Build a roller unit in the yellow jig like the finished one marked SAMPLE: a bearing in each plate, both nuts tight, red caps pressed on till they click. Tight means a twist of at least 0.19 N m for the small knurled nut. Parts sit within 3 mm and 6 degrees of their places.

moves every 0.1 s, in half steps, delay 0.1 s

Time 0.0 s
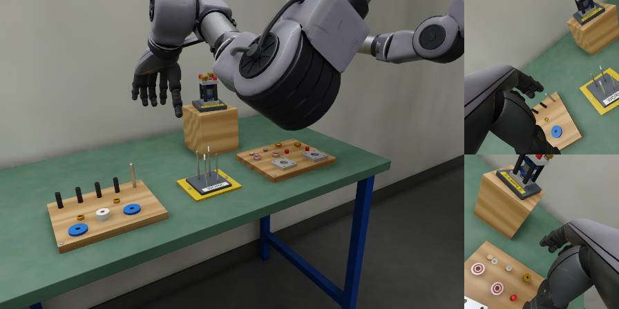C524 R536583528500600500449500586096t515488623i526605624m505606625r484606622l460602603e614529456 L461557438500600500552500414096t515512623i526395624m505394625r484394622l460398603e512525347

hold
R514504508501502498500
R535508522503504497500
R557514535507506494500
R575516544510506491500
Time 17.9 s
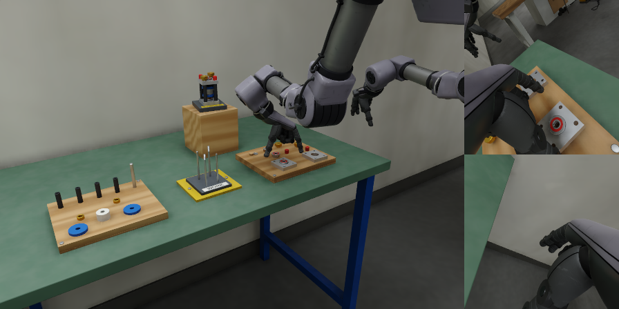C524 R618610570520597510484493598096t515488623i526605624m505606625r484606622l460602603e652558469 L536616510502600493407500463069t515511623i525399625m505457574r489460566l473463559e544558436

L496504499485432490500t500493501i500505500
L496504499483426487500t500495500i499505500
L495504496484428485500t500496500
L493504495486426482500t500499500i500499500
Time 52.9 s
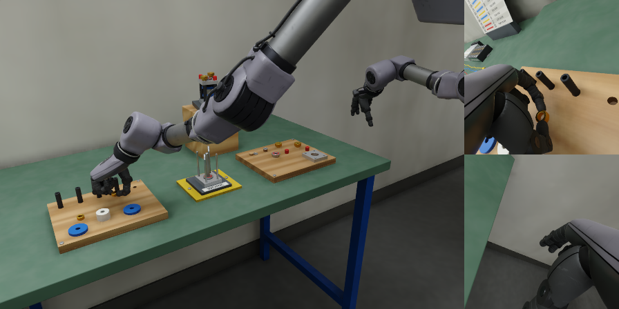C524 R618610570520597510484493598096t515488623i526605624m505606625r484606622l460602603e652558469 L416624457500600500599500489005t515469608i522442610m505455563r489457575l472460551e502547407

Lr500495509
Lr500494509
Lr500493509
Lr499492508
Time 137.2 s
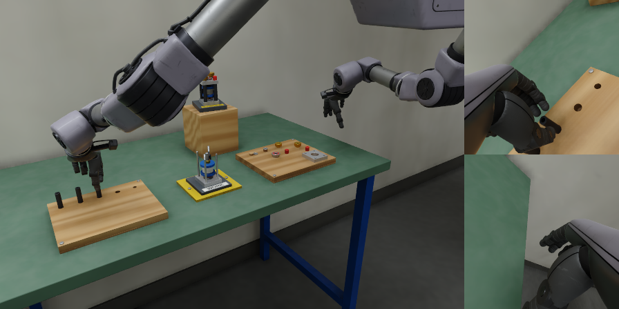C524 R591610568520597510484493598096t515488623i526605624m505606625r484606622l460602603e625558466 L403618466498600507527507404024t515473624i522434625m505434625r489460566l473462559e465538391

hold
L500500500
Lt500499500i500501500m500501500
Lt500496500i500504500m500504500
hold
Lt500496500i500504500m500504500
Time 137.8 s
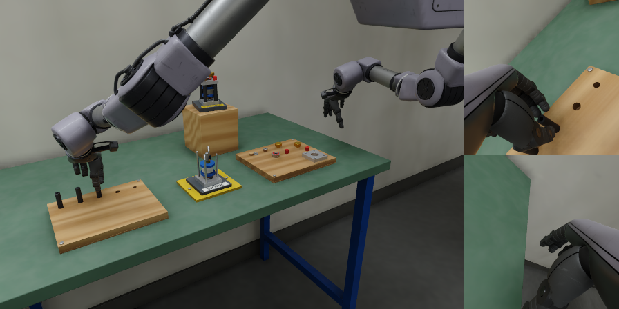C524 R591610567520597510484493598096t515488623i526605624m505606625r484606622l460602603e625558466 L403618466498600507527507404020t515470624i522436625m505436625r489460566l473462559e465538392

Lt500497500i500504500m500504500
Lt500497500i500504500m500504500
Lt500497500i500504500m500504500
Lt500496500i500504500m500504500
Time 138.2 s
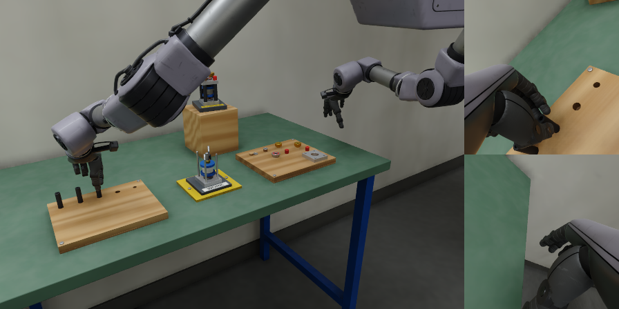C524 R591610567520597510484493598096t515488623i526605624m505606625r484606622l460602603e625558466 L403618466498600507527507404011t515466624i522441625m505441625r489460566l473462559e465538392

Li500504500m500504500
Lt500501500i500505500m500499500
Lt500497499i500501499m500501499
Lt501490497i500503498m500504498r500500498l500500499
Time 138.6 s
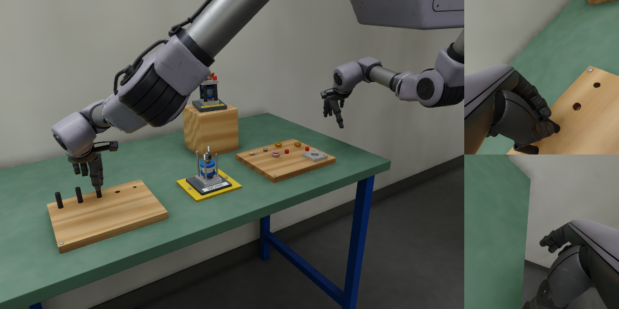C524 R591610567520597510484493598096t515488623i526605624m505606625r484606622l460602603e625558466 L403618466498600507527507404008t515467625i521445626m505443625r489460566l473462559e465538392

Lt501486496i500503498m500506498r500500497l500500497
Lt501489497i500504499m500505498r500500497
L500496500r500500497l500500498
L500480500i500505498m500506497r500500497l500500498
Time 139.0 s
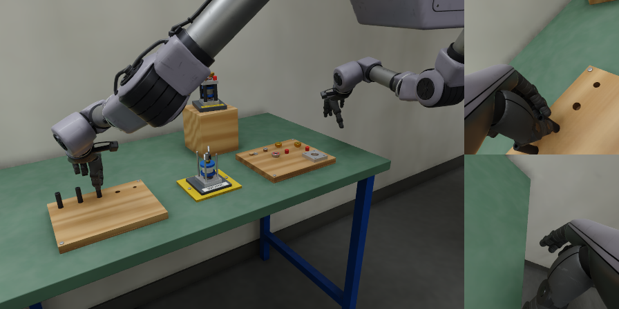C524 R591610567520597510484493598096t515488623i526605624m505606625r484606622l460602603e625558466 L403618466498600507527507404005t515463624i521444625m505443625r489460563l473462556e465538392

L498462499r500500497l500500498
L498452499
L500454500t501489496r500499497l500499498
L500472500l500499498
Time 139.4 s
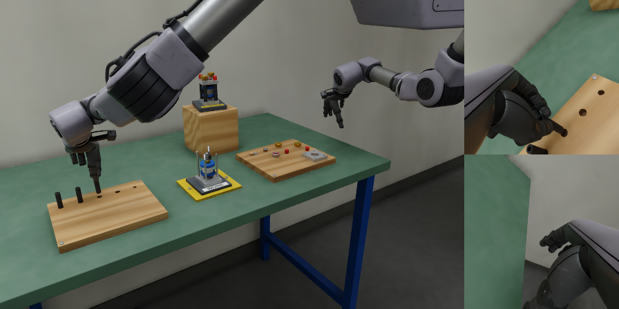C524 R591610567520598510484493598096t515488623i526605624m505606625r484606622l460602603e625558467 L403610466498600506527507404005t515464624i521444625m505443625r489460559l473462554e463535387

L500490500m500506497r500499498l500499498
Lt501489496i500505498r500499498l500499498
Lt501488496m500507497r500499499
L504498500i500506498r500499499l500499499
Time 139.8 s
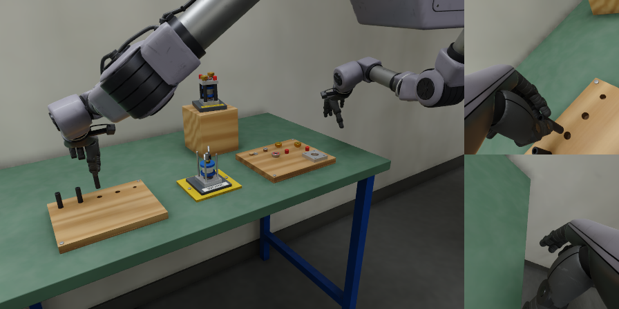C524 R591610568520597510484493598096t515488623i526605624m505606625r484606622l460602603e625558467 L403608466498600507527507404005t515463624i521444625m505443625r488458556l472461552e462533385

L522484504500506500500
L543468510500512500500t501487496
L571458516500522500500
L591458519500532500500t501486495m500508496
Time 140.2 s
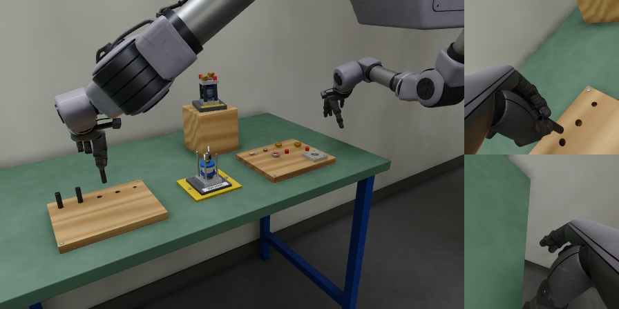C524 R591610567520598510484493598096t515488623i526605624m505606625r484606622l460602603e625558467 L409603468498600507521507403005t515463624i521444625m505443625r488457556l472460551e461530381

L601460521500536500500
L605462523500536500500
L607464523501536498500
L604466524499536497500
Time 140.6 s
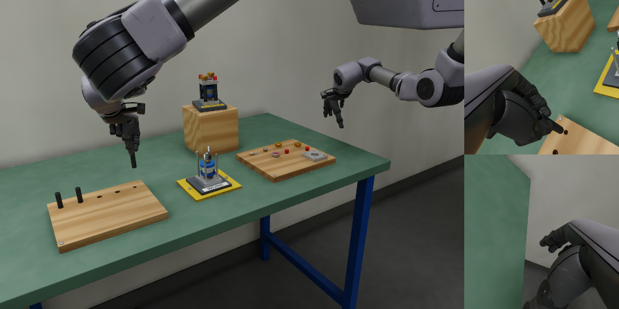C524 R591610567520598510484493598096t515488623i526605624m505606625r484606622l460602603e625558467 L431594472499600507495507400004t515463624i521444625m505443625r488457556l472460551e458523374

L602468524498536499500
L604470524500536500500
L607474523500536500500
L606476525501536498500
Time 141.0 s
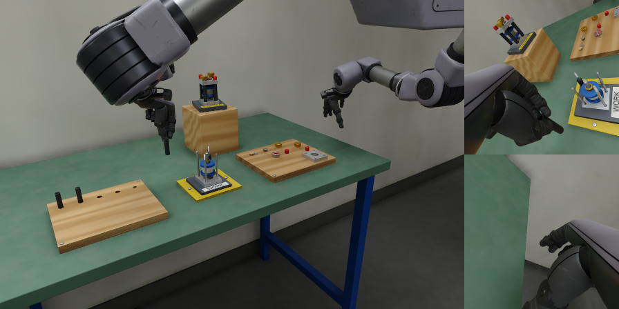C524 R591610567520597510484493598096t515488623i526605624m505606625r484606622l460602603e625558467 L454588477500600506469506405004t515463624i521444625m505443625r488457556l472460551e459524373

L608480526501538498500
L604488524500534500500
L588504521500526500500
L569516515501518498500
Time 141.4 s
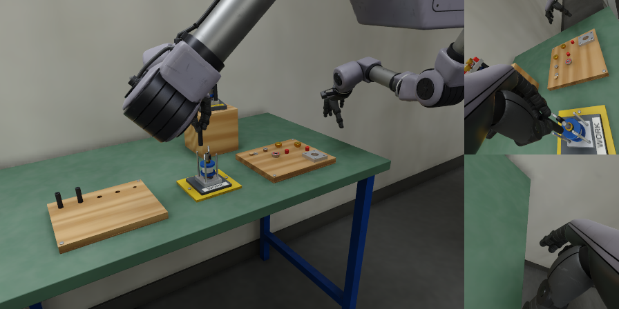C524 R591610567520597510484493598096t515488623i526605624m505606625r484606622l460602603e625558466 L477584483501600507446506416004t515463624i521444625m505443625r488457556l472460551e470540379

L540516509
L518508505500504500500
hold
hold
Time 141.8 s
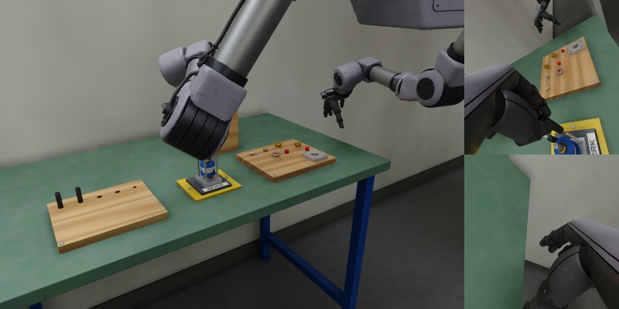C524 R591610567520597510484493598096t515488623i526605624m505606625r484606622l460602603e625558466 L484587484502600507441507420004t515463624i521444625m505443625r488457556l472460551e482551384

hold
L500504500
L500508500498498499500
L501510498
L500510500
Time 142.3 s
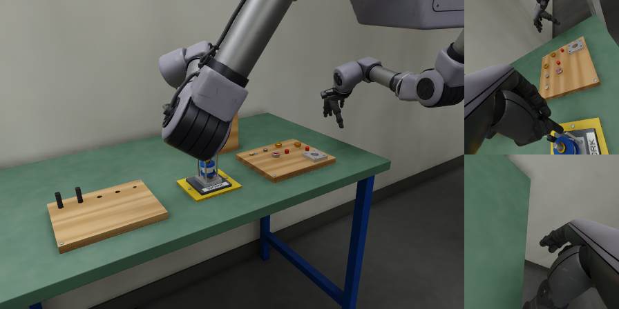C524 R591610567520597510484493598096t515488623i526605624m505606625r484606622l460602603e625558466 L484588484502600506441507419004t515463624i521444625m505443625r488457556l472460551e482551385

L500510500
L500510500
L500510500
L500510500
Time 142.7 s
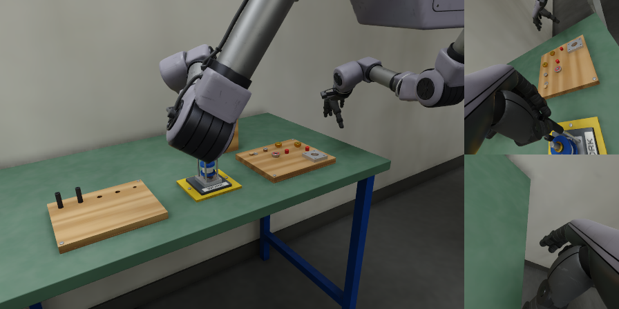C524 R591610568520597510484493598096t515488623i526605624m505606625r484606622l460602603e625558466 L484590484503600506441506419004t515463624i521444625m505443625r488457556l472460551e484552385

L500510500
L500510500
L500510500
L500510500
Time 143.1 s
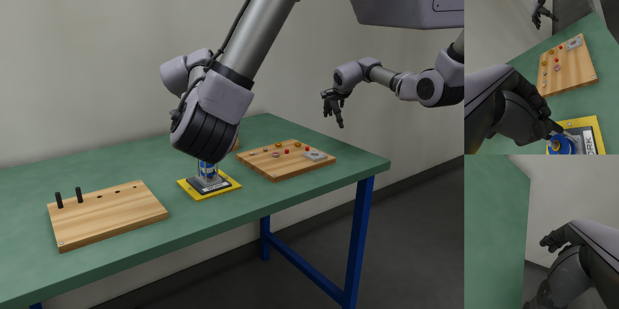C524 R591610567520597510484493598096t515488623i526605624m505606625r484606622l460602603e625558466 L484592484503600506441506419004t515463624i521444625m505443625r488457556l472460551e485553385

L500508500
hold
hold
hold
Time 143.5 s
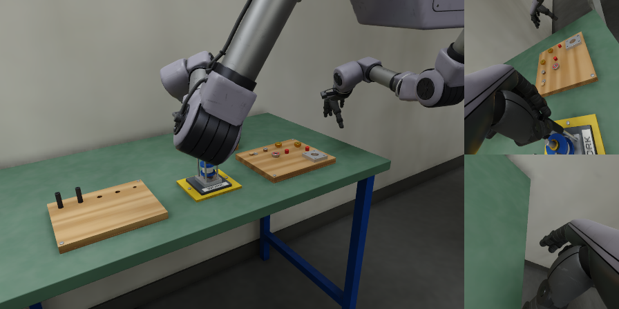C524 R591610567520597510484493598096t515488623i526605624m505606625r484606622l460602603e625558466 L484594484502600506441506419004t515463624i521444625m505443625r488457556l472460551e486554385

L500522500501502498500
L500546500
L502560501
L502562501
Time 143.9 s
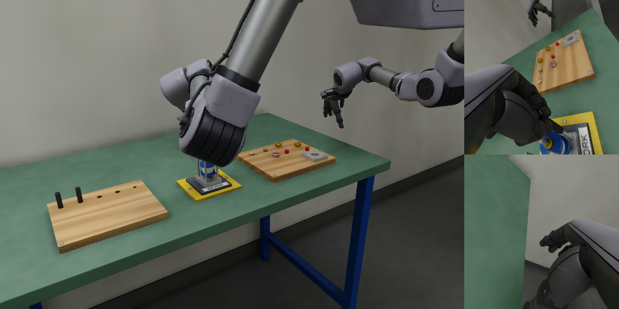C524 R591610567520597510484493598096t515488623i526605624m505606625r484606622l460602603e625558466 L484601484503600506441507420004t515463624i521444625m505443625r488457556l472460551e488555386

L500556500
L500546500
L500526500
L500508500
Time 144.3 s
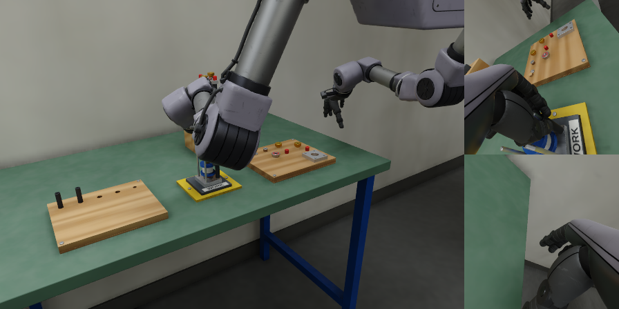C524 R591610567520597510484493598096t515488623i526605624m505606625r484606622l460602603e625558466 L484612484504600506441507420004t515463624i521444625m505444625r488457556l472460551e494558388

hold
hold
Lt500490497i500504499m500506497
Lt500497499i500501500m500502499
Lt500501500i500500499m500499500
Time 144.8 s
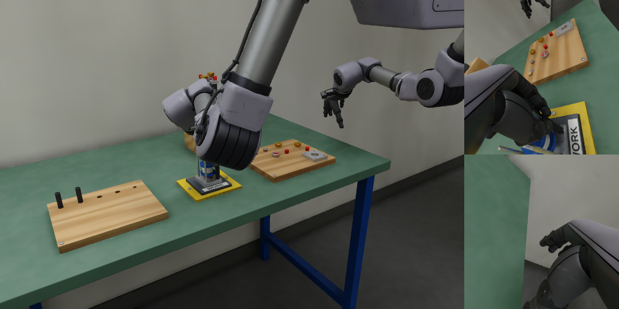C524 R591610567520597510484493598096t515488623i526605624m505606625r484606622l460602603e625558466 L484612484503600506441507420005t515463624i521444625m505443625r488457556l472460551e495558388

Li500499500
Li500499500m500499500
Lt500501500i500499500
Lt500503500i500497500m500497500
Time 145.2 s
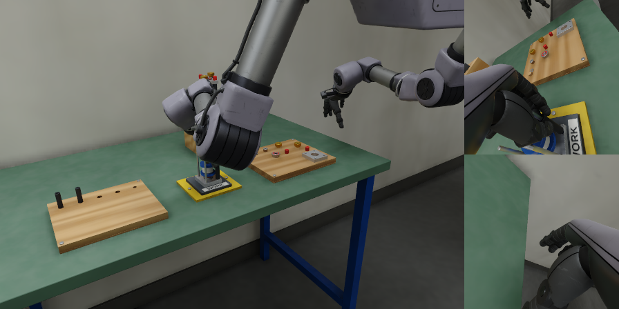C524 R591610567520597510484493598096t515488623i526605624m505606625r484606622l460602603e625558466 L484612484503600506441507420008t515465624i521443625m505441625r488457556l472460551e495558388

Lt500507500i501492500m500492500r500501503l500501502
Li501492500r500501505l500502505
Lr500501505l501502505
Lm500499500r500501506l500501505
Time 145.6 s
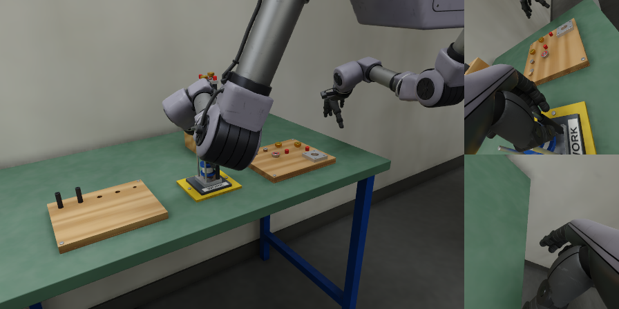C524 R591610567520597510484493598096t515488623i526605624m505606625r484606622l460602603e625558466 L484612484503600506441507420022t515472624i522435625m505434625r488458559l473462554e495558388

Lr500501505l500500504
Lr500501504
hold
hold
L500470500
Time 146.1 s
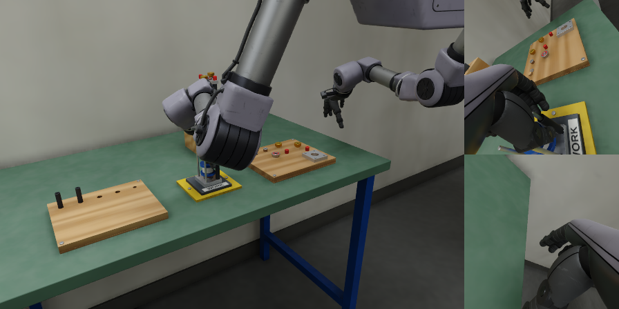C524 R591610567520597510484493598096t515488623i526605624m505606625r484606622l460602603e625558466 L484612484503600506441507420024t515472624i522434625m505434625r489460566l473462559e494558388

L496440499
L477426493500494500500
L455430489500484500500
L426452481500470500500
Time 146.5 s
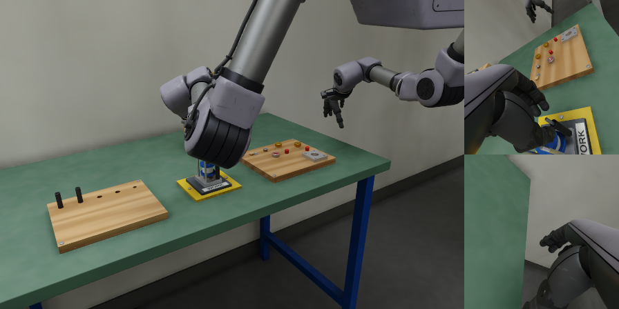C524 R591610568520597510484493598096t515488623i526605624m505606625r484606622l460602603e625558467 L483602484503600507442507419024t515472624i522434625m505434625r489460566l473462559e488555385

L403480474500460500500
L392498470501454498500
L389504471501452498500
L393508472500454500500
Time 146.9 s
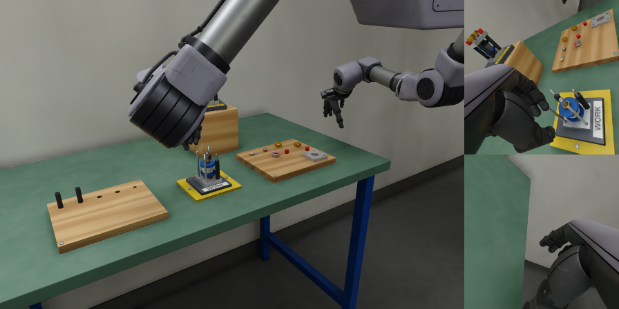C524 R591610567520598510484493598096t515488623i526605624m505606625r484606622l460602603e625558467 L463595479501600507466507406024t515472624i522434625m505434625r489460566l473462559e471539375

L393510472500454500500
L391514472500452500500
L389516471501452503500
L393518472501454503500
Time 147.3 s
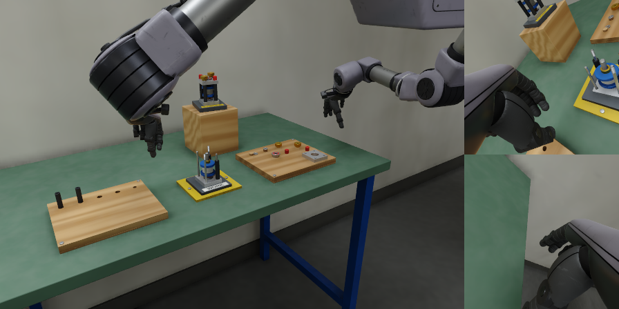C524 R591610567520598510484493598096t515488623i526605624m505606625r484606622l460602603e625558467 L440597473500600507501507400024t515472624i522434625m505434625r489460566l473462559e463528371

L394520470499454502500
L392522470499452502500
L394526470499452502500
L397530472500454500500
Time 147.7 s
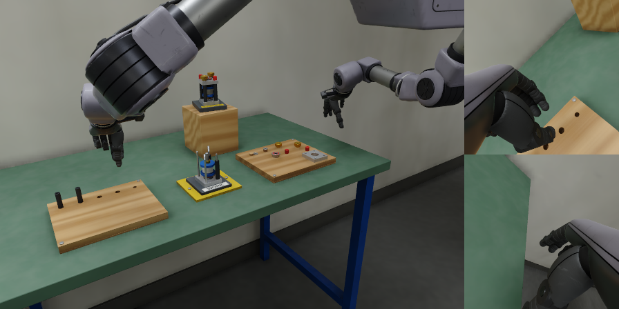C524 R591610567520598510484493598096t515488623i526605624m505606625r484606622l460602603e625558466 L416601466498600507535507406024t515472624i522434625m505434625r489460566l473462559e462528372

L402530476499458502500
L418532480499470502500
L442532484499484502500
L471522491
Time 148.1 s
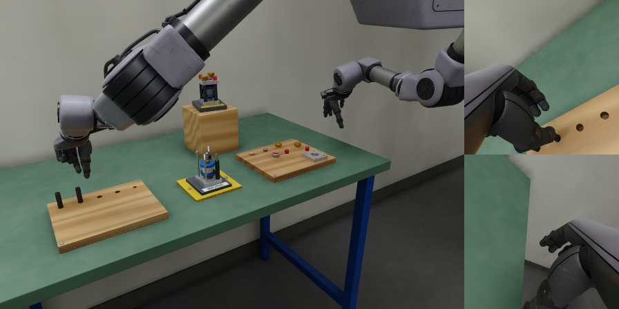C524 R591610567520597510484493598096t515488623i526605624m505606625r484606622l460602603e625558466 L396607461496600506560507420024t515472624i522434625m505434625r489460566l473462559e464534381

hold
hold
hold
L499520497
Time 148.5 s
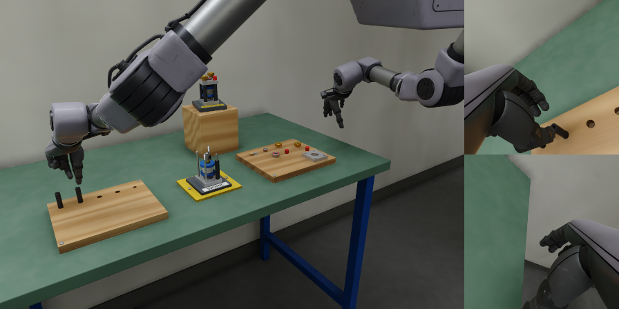C524 R591610567520597510484493598096t515488623i526605624m505606625r484606622l460602603e625558466 L392609460496600506562507422024t515472624i522434625m505434625r489460566l473462559e464536385

L499538497500498500500
L503542499
L500536500
L498522499
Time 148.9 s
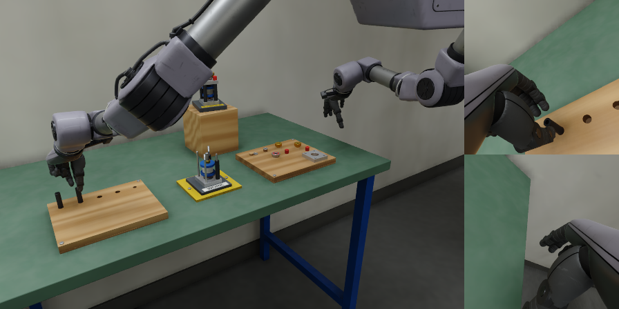C524 R591610568520597510484493598096t515488623i526605624m505606625r484606622l460602603e625558466 L392615460496600506563507422024t515472624i522434625m505434625r489460566l473462559e467539389

L500506500
hold
hold
Lt500499500m500501500
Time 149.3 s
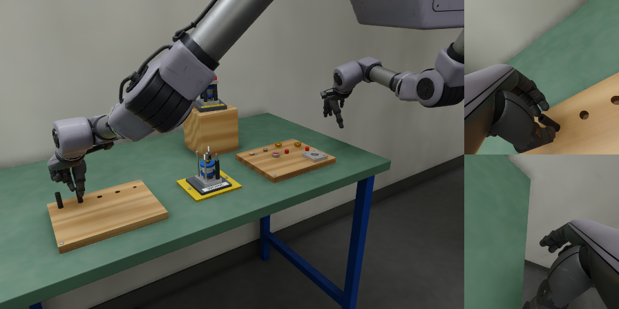C524 R591610567520597510484493598096t515488623i526605624m505606625r484606622l460602603e625558466 L392618459495600505563507422024t515472624i522434625m505434625r489460566l473462559e468541391

Lt500496500i500503500m500505500
hold
Lt500496500i500503500m500505500
Lt500497500i500503500m500505500
Lt500497500i500503500m500505500
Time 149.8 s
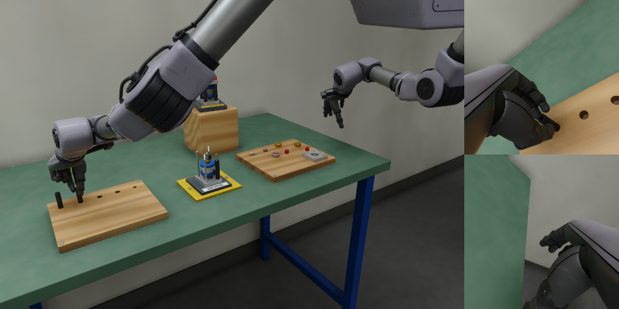C524 R591610567520597510484493598096t515488623i526605624m505606625r484606622l460602603e625558466 L392618459495600505563507422015t515468624i522437625m505439625r489460566l473462559e468541391

Lt500497500i500503500m500505500
Lt500496500i500503500m500505500
Lt500501500i500503500m500501500
Li500504500
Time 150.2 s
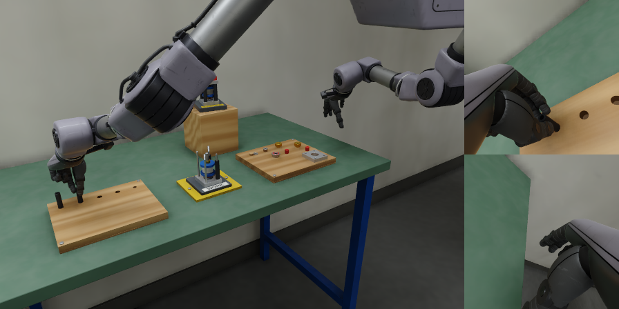C524 R591610567520597510484493598096t515488623i526605624m505606625r484606622l460602603e625558466 L392618459495600505563507422008t515465624i522441625m505444626r489460566l473462559e468541391

Li500504500
Li500504500
Lt500495499i500500499m500502499
Lt501490497i500501499m500505498r500500498l500500498
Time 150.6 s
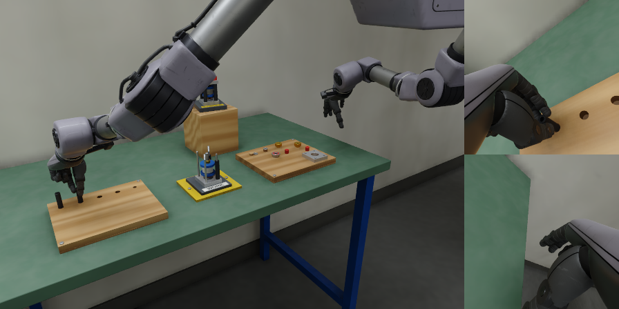C524 R591610567520597510484493598096t515488623i526605624m505606625r484606622l460602603e625558466 L392618459495600505563507422009t515468624i521444625m505444626r489460566l473462559e468541391

L500498500t501491498m500504498r500500497
L500482500t501492498i500503499m500504498r500500497l500500497
L498462499t500492498i500505499m500505498r500500497
L498452499t500491497i500505498r500500497l500500498
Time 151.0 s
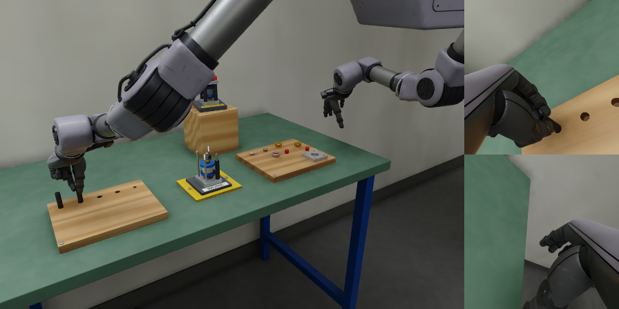C524 R591610568520597510484493598096t515488623i526605624m505606625r484606622l460602603e625558466 L392616460495600506563507422006t516465624i521443625m505445625r489460563l473462556e467540390

L500454500i500506498r500500497l500500498
L502470501t501490497m500506497r500499497l500500498
Lt501489497r500499497l500499498
Ll500499498
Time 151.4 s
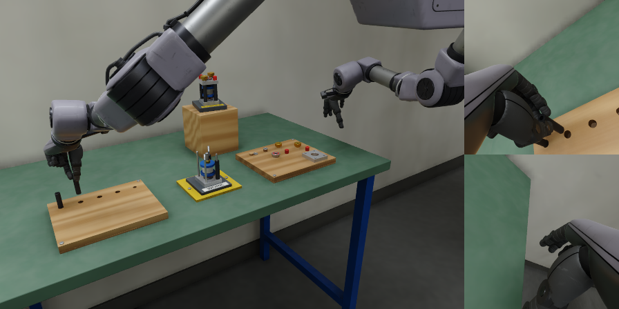C524 R591610567520598510484493598096t515488623i526605624m505606625r484606622l460602603e625558467 L392608459495600505563507422005t515465624i521444625m505445625r488459559l473462554e464535383

Lm500506497r500499498l500499498
L504498501t501488496i500506498m500507497l500499498
L521484508500506500500r500499499
L543470516498514499500l500499499
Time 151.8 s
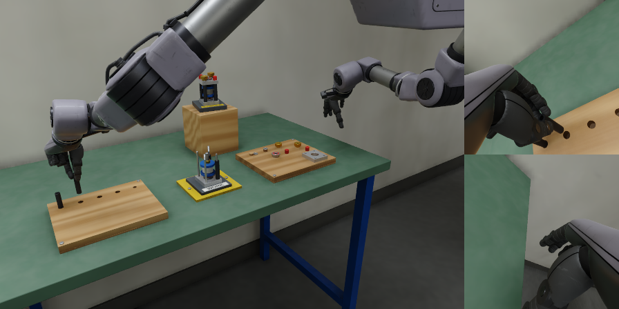C524 R591610568520597510484493598096t515488623i526605624m505606625r484606622l460602603e625558466 L393607460495600506562507422005t515464624i521444625m505446625r488458556l472461551e464535383

L567464527498524499500t501487496i499507498
L585464534500532500500t501486495m500508496
L595466536501534498500
L599468538499536497500i499507497
